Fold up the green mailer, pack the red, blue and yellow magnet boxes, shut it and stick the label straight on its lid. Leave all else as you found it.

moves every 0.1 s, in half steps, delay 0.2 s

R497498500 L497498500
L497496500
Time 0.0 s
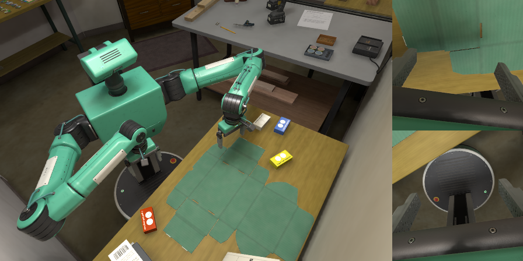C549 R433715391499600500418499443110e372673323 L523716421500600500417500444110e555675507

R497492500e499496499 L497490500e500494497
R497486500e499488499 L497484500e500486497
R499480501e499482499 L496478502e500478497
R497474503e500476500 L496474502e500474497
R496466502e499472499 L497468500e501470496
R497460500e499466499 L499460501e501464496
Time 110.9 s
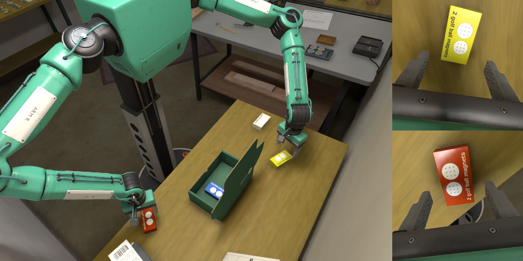C549 R434733349500600500405500470070e371612326 L582726413500600500445500583078e580625494

R502530501
R499518504500500500496
hold
hold
R499498502500500500496
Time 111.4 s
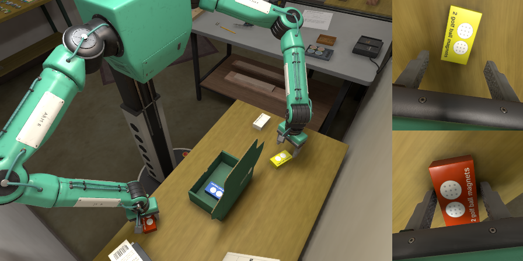C549 R434743347500600500405500470062e377618324 L582726413500600500445500583078e580625494

hold
R500498503500500500496
hold
R500498503498500499496
hold
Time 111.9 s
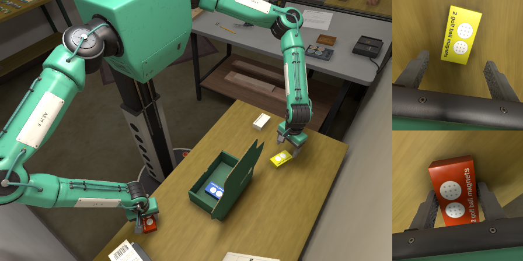C549 R434743347500600501405500470054e377618324 L582726413500600500445500583078e580625494

R498498503499500502496
hold
R500498503500500500496
hold
hold
hold
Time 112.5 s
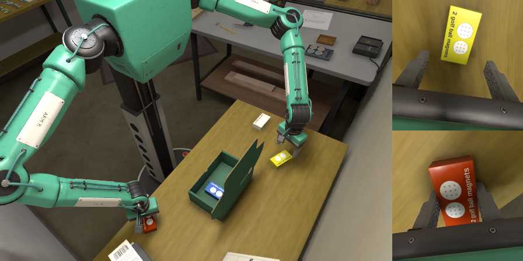C549 R434743347500600500405500470048e377618324 L582726413500600500445500583078e580625494

R500478503
R500454503
R509432504500498500500
R522420506500494500500
R550432509500486500500
R578454512500478500500
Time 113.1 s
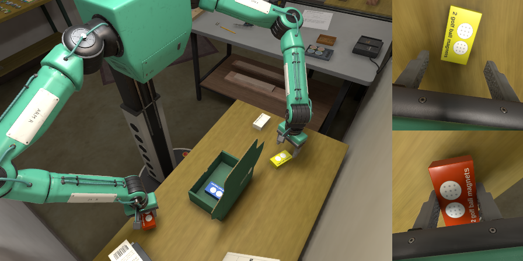C549 R436732347500600500405500469048e373613325 L582726413500600500445500583078e580625494

R592470513499476502500e574514477
R596476511499474502500e584514477
R597478513500474500500e586514481
R593480515500474500500
R593480518500474500500
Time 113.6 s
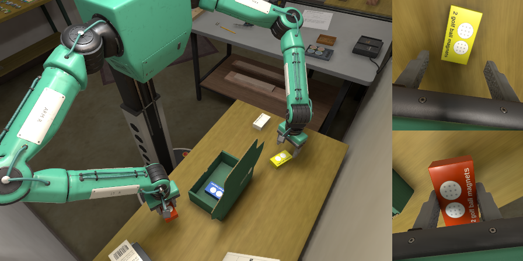C549 R458722350499600500414499449048e385613321 L582726412500600500445500583078e580625494

R594482524500476500500
R589488537500478500500
R584494551500482497500e598516505
R576500562500486497500
R568502569500490500500
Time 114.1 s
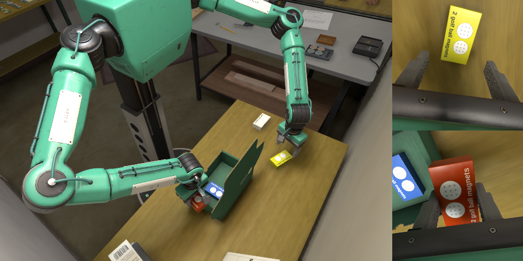C549 R481718355499600500427499432048e409618319 L582726413500600500445500583078e580625494

R565504574500490500500
R565506574500490500500
R565506574500492500500e591524531
R560504571498492499500e584518534
R548502557498492499500e565516530
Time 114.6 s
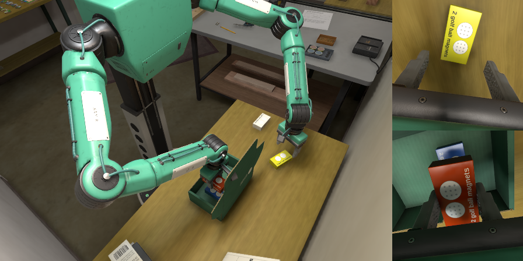C549 R503720376499600500435500424048e434625324 L582726413500600500445500583078e580625494

R533502539501494498500e544510522
R515500521e523506512
hold
R497498500
hold
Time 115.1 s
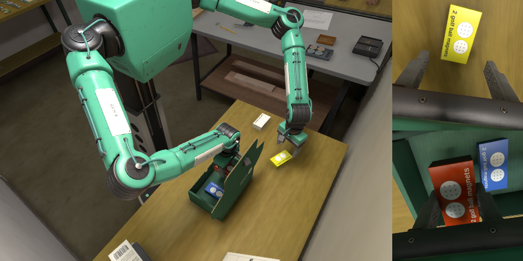C549 R513721387500600500439500421048e449628330 L582726413500600500445500583078e580625494

hold
hold
R497498500
hold
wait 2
R497512500
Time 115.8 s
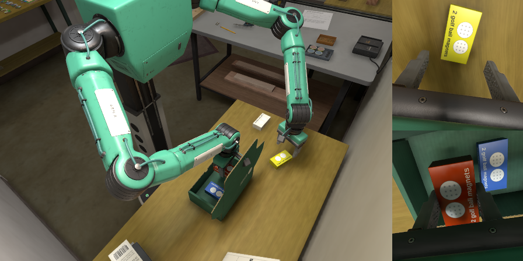C549 R513721387500600500439500421048e449628330 L582726413500600500445500583078e580625495

R498530499
R499554502
R497572500
R497572500
R497560500e510526520
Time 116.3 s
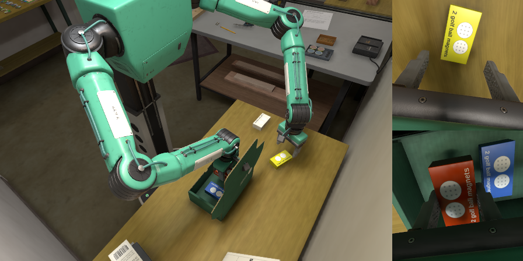C549 R513730387500600500439500421048e449632332 L582726413500600500445500583078e580625495

R497540500e511516515
R499520502
R499508502
R499500502500500500510
R497498500500500500508
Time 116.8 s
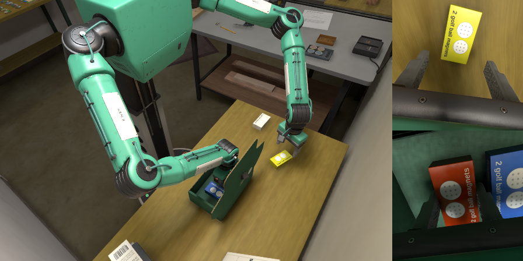C549 R513742387500600500439500421048e450639336 L582726413500600500445500583078e580625494

hold
hold
R499498502
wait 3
R499474502
R497448500500500500504
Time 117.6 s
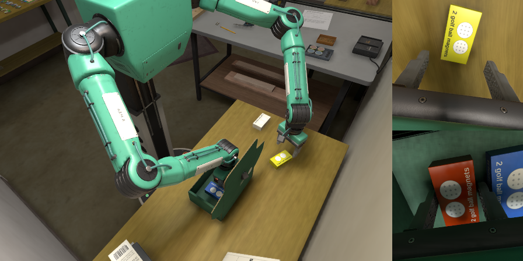C549 R513742387500600500439500421056e450640337 L582726413500600500445500583078e580625494

R495420496
R490404493e491446469
R479408475500492500500
R463424456499484502495
R447448437499476502500
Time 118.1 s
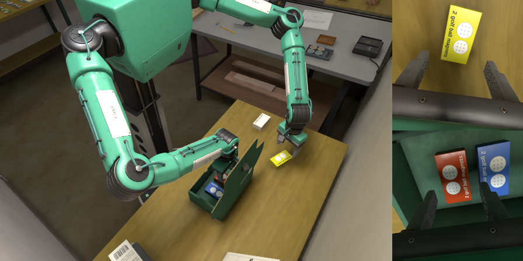C549 R512724385500600500440500420060e448631331 L582726413500600500445500583078e580625494

R438468423502470501491
R433476419502468501500e420452467
R433474419500468500486
R436474419499468502500
R436474419499468502496
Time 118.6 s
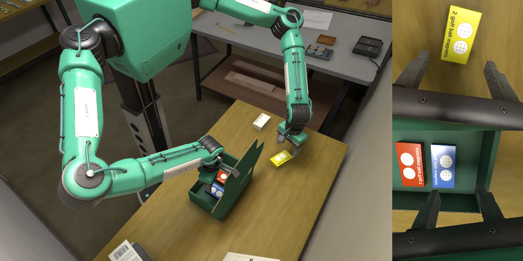C549 R496712366500600500463500407046e429617320 L582726413500600500445500583078e580625494

R437472420499464502500
R443468422502460501500e429458495
R469456428502448501500
R498444439502434501500
R520438453502428504500
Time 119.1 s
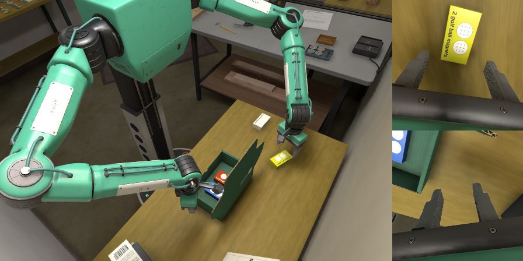C549 R480704343500600501498501400042e405605316 L582726413500600500445500583078e580625494

R531438464502428504500
R534438468503428502500e525468496
R532438469503430502500
R526448474502442501500
R517464483502460501500
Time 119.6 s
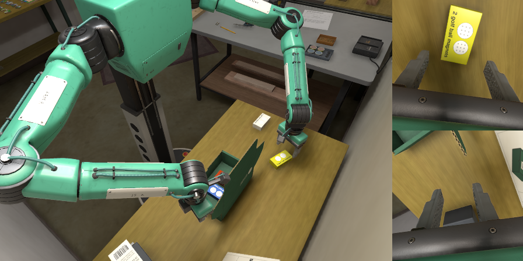C549 R487688330497600503561504421042e403596316 L582726413500600500445500583078e580625494

R510480493500478500500
hold
hold
hold
hold
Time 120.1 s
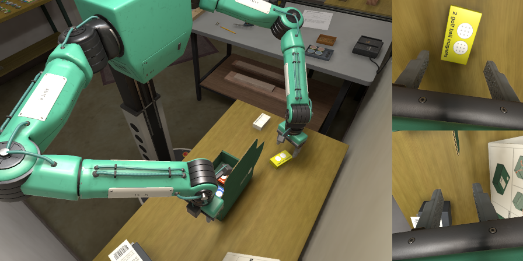C549 R491682326496600503579505439042e406593315 L582726413500600500445500583078e580625494

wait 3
L494510498500502500500e495502484
L488524496500504500496
L483540493500506500500
L481552491500508500496
L486552495
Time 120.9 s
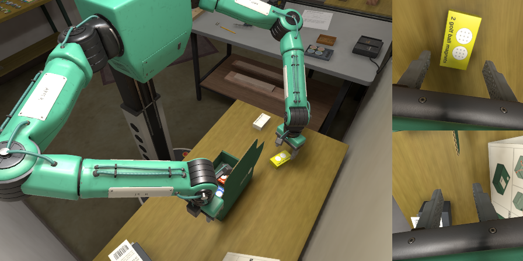C549 R491682326496600503579505439042e406593315 L581728412500600500446500584074e580626492

L494544501498502499496
L498530503
L499518504500500500496
L500508503
L499500502498500499497
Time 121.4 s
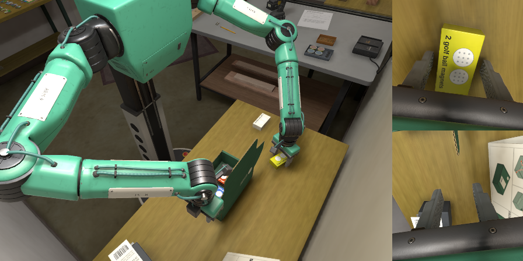C549 R490682326496600503579505439042e406593315 L578742411500600500449500586062e575634488

hold
L499498502500500500496
L500498503
L500498503500500500496
hold
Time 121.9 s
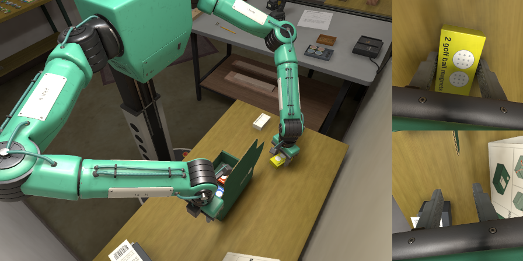C549 R490682326496600503579505439042e406593315 L578743410500600500449500586055e575635488

L499498502500500500496
hold
L498498503500500500496
hold
hold
hold
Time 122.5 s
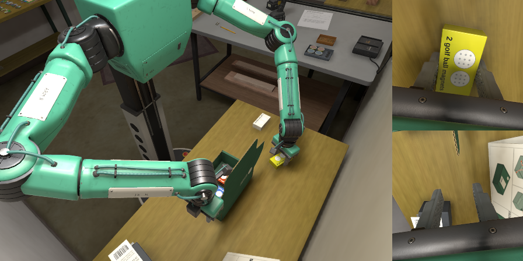C549 R490682326496600503579505439042e406593315 L578743410500600500449500586048e575635488

L500476503
L498450503500498500500e515470506
L489424512500490500500e525454520
L477414525500480500500e529452536
L455428544502462501500e524466549
L434452561502444501500e516484553
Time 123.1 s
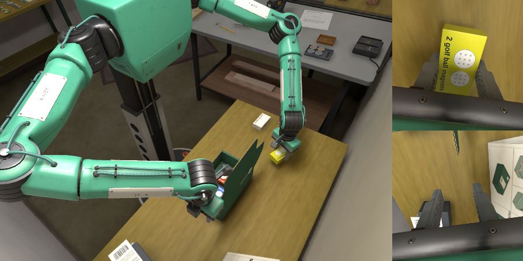C549 R491682326496600503579505439042e406593315 L577730412500600499445501583048e578629491

L423466565502436501500e510494554
L419472560502432501500e504502545
L419478540502430501500e497514525
L418482514502430501500e492524501
L417488484502430501500e486534472
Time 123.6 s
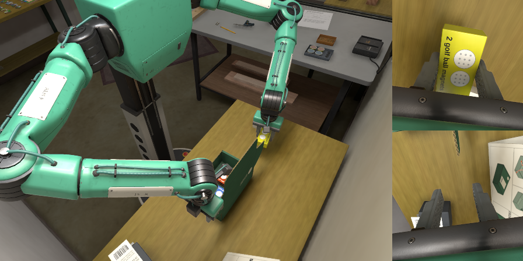C549 R490681326496600503579505439042e406593315 L558719426501600500409501541048e583623506

L421492460500430500500e479540450
R499498502 L422496441500432500500e472544433
L426500429500438500500e465544423
L430502422499444502500e458542418
L434502420499448502500e456538418
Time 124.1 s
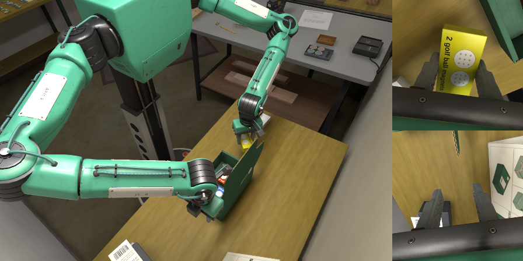C549 R491682326496600503579505439042e406593315 L536717417500600500403500476048e578633497

L438504418500454500500e450534416
L442508416500458500500e442532416
L445508416498460499500e440526419
L446506418498462499500e438524425
L455504433497470500500e446516438
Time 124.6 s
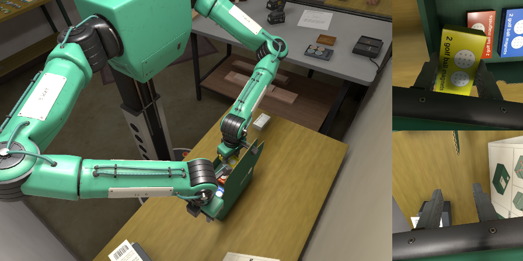C549 R490682326496600503579505439042e406593315 L519719393500600501424500435048e565643474

L469502455499480502500
L486500478500490500500
hold
L502498504498500499500
hold
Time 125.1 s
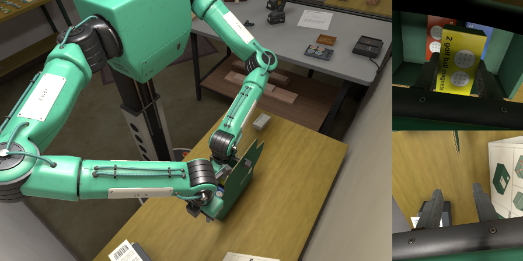C549 R490682326496600503579505439042e406593315 L510720379500600500439500421048e552647460

L499500504
L499516502
L499536502
L499554504
L499564504
